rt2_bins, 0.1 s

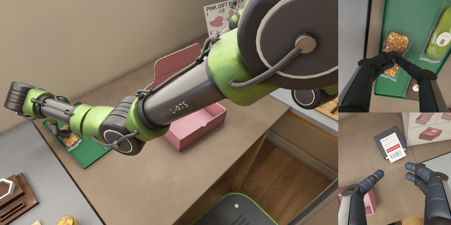R 507 -228 237, 41 -8 -91, -17 -98 1, 42, tips 0 -30 145, 12 29 146, -12 29 146. L 627 441 42, 5 2 -100, 28 -96 0, 0, tips 0 11 144, 12 -4 145, -12 -9 145. Base. Camera -15 476 692, 55 -43 -72, -61 -79 1

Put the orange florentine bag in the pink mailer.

0 128 128 128 128 128 128 169 128 128 128 128 128 128 128 128 128 128 128 130 128 128 128 255 128 128 128 128 128 128 128 128 128 128 128 128
